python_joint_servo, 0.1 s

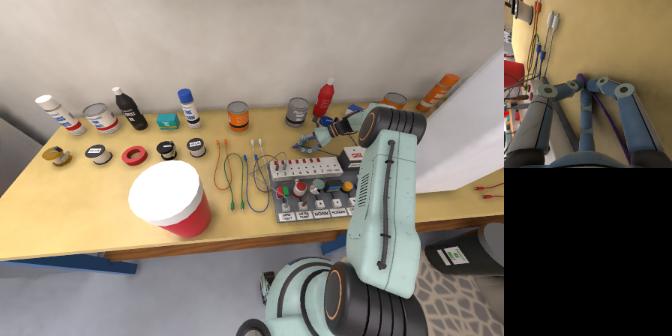R joints 25 63 63 50 81 46, 591 -83 11, 5 79 -61, -4 -61 -79, 5, tips 0 -16 147, 10 1 143, -6 0 140. Torso joints 317. Base. Head -5 55. Camera 40 204 639, 57 -5 -82, -9 -100 0
arm.servo_j([0.443, 1.097, 1.100, 0.869, 1.413, 0.799])
arm.gripper.move(0.005)
arm.move_thumb(0.000, -0.016, 0.147)
arm.move_index(0.010, 0.001, 0.143)
arm.move_middle(-0.006, 0.000, 0.140)
torso.move(0.317)
base.move(0.000, 0.000, 0.000)
head.move(-0.086, 0.958)

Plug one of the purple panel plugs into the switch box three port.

arm.move_thumb(0.000, -0.015, 0.146)
arm.move_index(-0.007, -0.003, 0.132)
arm.move_middle(0.010, -0.006, 0.129)
